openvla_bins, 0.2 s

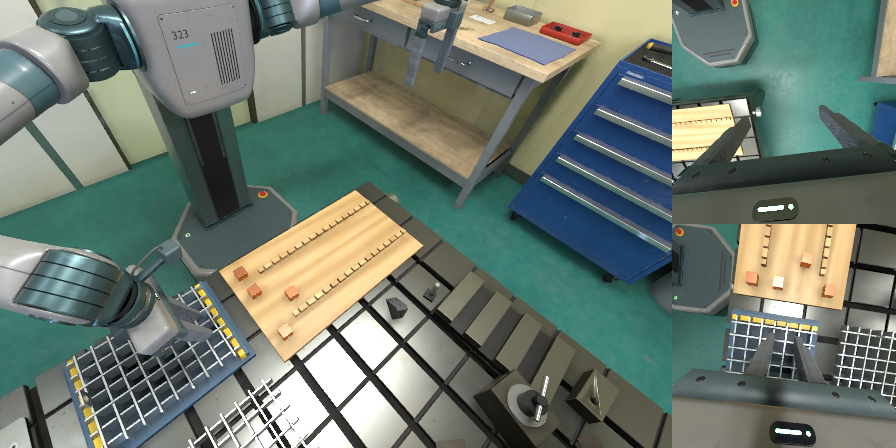R -257 189 557, 13 47 88, 66 62 -43, 36. L 248 -419 835, -8 63 77, 72 -50 48, 128. Base. Camera 662, 8 -63 -77

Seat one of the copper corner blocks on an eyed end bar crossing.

163 126 132 117 119 134 71 128 128 128 128 128 128 255 128 128 128
